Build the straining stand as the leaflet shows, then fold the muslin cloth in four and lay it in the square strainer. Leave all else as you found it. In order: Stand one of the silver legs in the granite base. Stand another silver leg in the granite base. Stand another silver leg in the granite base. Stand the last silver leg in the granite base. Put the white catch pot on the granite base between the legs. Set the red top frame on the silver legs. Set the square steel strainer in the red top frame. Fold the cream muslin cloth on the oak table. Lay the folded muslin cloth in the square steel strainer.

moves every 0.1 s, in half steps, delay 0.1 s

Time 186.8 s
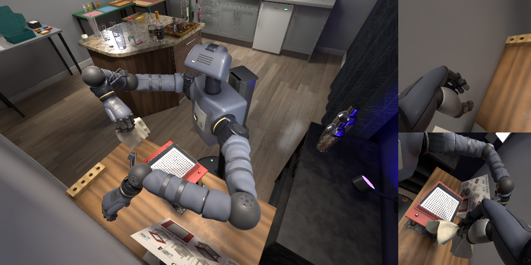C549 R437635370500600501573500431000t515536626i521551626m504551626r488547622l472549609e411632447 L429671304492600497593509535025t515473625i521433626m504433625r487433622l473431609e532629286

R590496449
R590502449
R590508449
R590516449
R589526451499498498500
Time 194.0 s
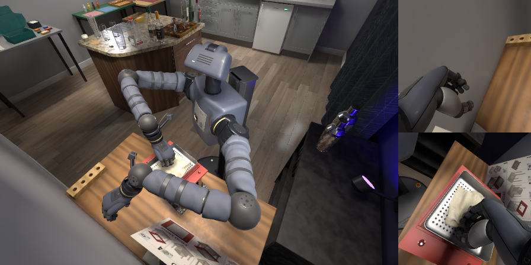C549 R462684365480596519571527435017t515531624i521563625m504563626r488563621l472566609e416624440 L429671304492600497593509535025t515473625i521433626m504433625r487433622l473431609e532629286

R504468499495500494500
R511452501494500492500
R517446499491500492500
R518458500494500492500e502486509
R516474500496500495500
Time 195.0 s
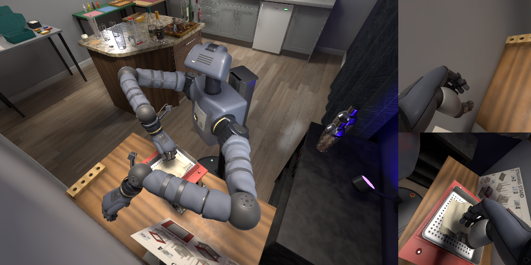C549 R467672365488599512572517433017t515531624i521563625m504563626r488563621l472566609e415621443 L429671304492600497593509535025t515473625i521433626m504433625r487433622l473431609e532629286

R519510510494500492500
R527518517487500487500
R533524522483500483500
R528528518487500485500
R520528512492500491500e490520516
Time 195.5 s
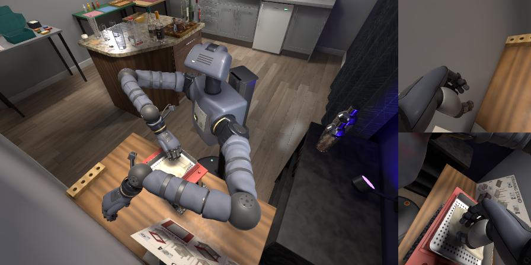C549 R473677368498600502574503432017t515531624i521563625m504563626r488563621l472566609e412626447 L429671304492600497593509535025t515473625i521433626m504433625r487433622l473431609e532629286

R511530504e495514504
R506532501e496512501
R500530500e497514497
R498524501e499508498
hold
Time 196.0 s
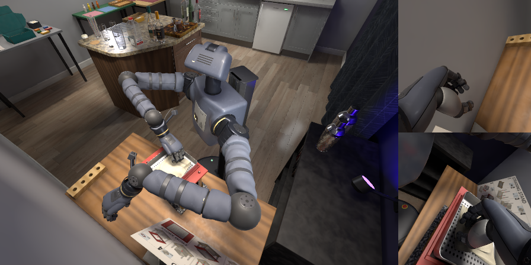C549 R475685369500600500573500432017t515531624i521563625m504563626r488563621l472566609e411631449 L429671304492600497593509535025t515473625i521433626m504433625r487433622l473431609e532629286

R501504502
hold
hold
hold
R500484500
R500466500
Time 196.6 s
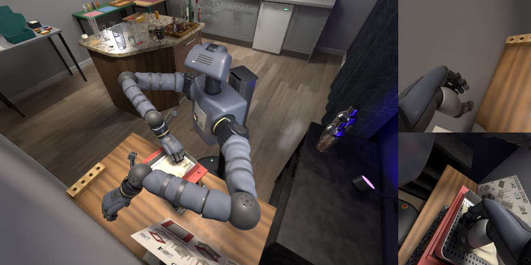C549 R475685369500600500573500432017t515531624i521563625m504563626r488563621l472566609e411631449 L429671304492600497593509535025t515473625i521433626m504433625r487433622l473431609e532629286

R500446500
R500432500
R498430507e506466513
R497440518
R496456542
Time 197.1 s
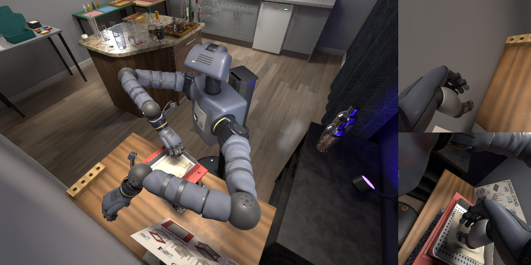C549 R475672369500600500573500432017t515531624i521563625m504563626r488563621l472566609e412625450 L429671304492600497593509535025t515473625i521433626m504433625r487433622l473431609e532629286

R495470566
R491476587
R489476597e495498598
R490474601e499500607
R490474601e505508604
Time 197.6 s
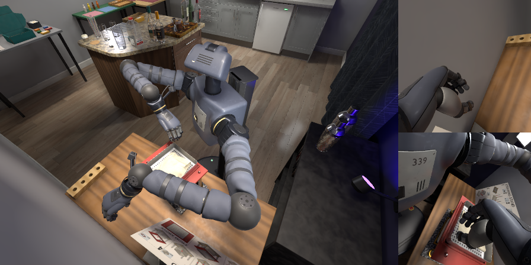C549 R473663387500600499573500432017t515531624i521563625m504563626r488563621l472566609e411623468 L429671304492600497593509535025t515473625i521433626m504433625r487433622l473431609e532629286

R492476592e509512593
R492480579e513512582
R496486555e511508558
R498492533
R499496514
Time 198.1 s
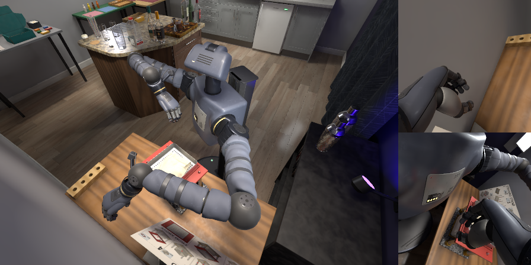C549 R471657410500600499573500432017t515531624i521563625m504563626r488563621l472566609e413626491 L429671304492600497593509535025t515473625i521433626m504433625r487433622l473431609e532629286

hold
hold
hold
R500504484t500496500i500504500m500504500r500504500l500503500
R501508466503500503500t500487500i500512500m500512500r500511500l500512500
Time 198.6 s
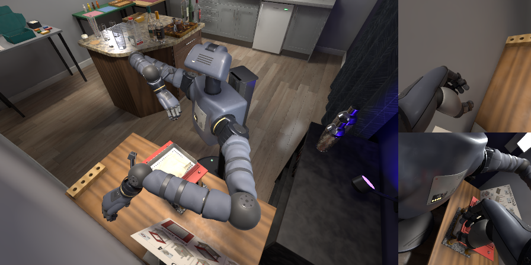C549 R471657411500600500573500432017t515531624i521563625m504563626r488563621l472566609e414626493 L429671304492600497593509535025t515473625i521433626m504433625r487433622l473431609e532629286

R503514441504500505500t500480500i500520500m500518500r500515501l499518500
R504520419505500506500t500475500i500524500m500522500r500520501l500523499e491476407
R504524404506500508500t500475500i500526500m500524500r500525500l500523495e497470392
R502526398508500509500t500477499i500523499m500524500r500525500l500519493e504472385
R503526397508500509500t500484498m500518499r500519499
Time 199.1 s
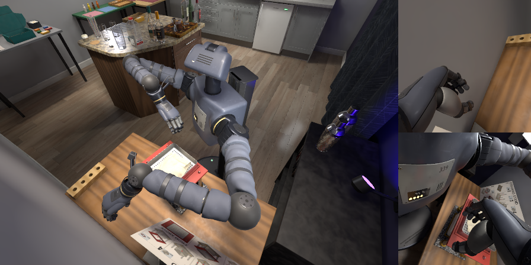C549 R471661395496600505573506432072t515504625i521592626m504589626r487587622l472594608e411621473 L429671304492600497593509535025t515473625i521433626m504433625r487433622l473431609e532629286

R505526395508500509500r500510499
R503526394508500509500
R503526397506502511500e532492397
R502524405505500509500e535494410
R501522419504500507500
